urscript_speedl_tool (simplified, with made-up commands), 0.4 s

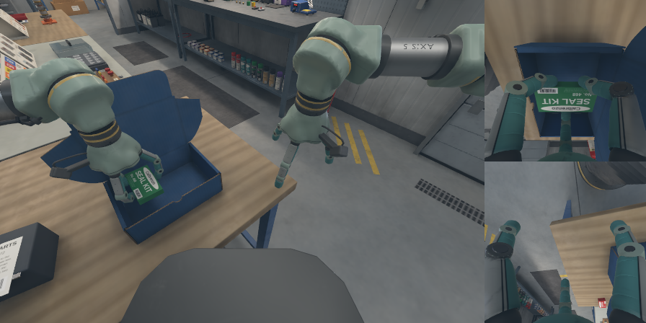R 126 341 339, 1 99 10, -100 0 5, 142, tips 0 -82 147, 71 41 147, -71 41 147. L -253 384 287, 0 100 0, -94 0 34, 56, tips 0 32 145, 24 -8 143, -45 -24 147. Base. Head 0 46. Camera 490, 0 72 69, 100 0 0

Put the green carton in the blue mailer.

right: speedl(in_tool([0.000, 0.000, 0.000, 0.00, 0.00, 0.00]), a=5)
right: rq_move(0)
right: set_thumb([0.000, 0.000, 0.000])
right: set_index([0.000, 0.000, 0.000])
right: set_middle([0.000, 0.000, 0.000])
left: speedl(in_tool([-0.009, 0.010, 0.106, 0.00, 0.00, 0.00]), a=5)
left: rq_move(181)
left: set_thumb([0.000, 0.000, 0.000])
left: set_index([0.000, 0.000, 0.000])
left: set_middle([0.000, 0.000, 0.000])
set_base([0.000, 0.000, 0.000])
set_head([0.00, 0.00])
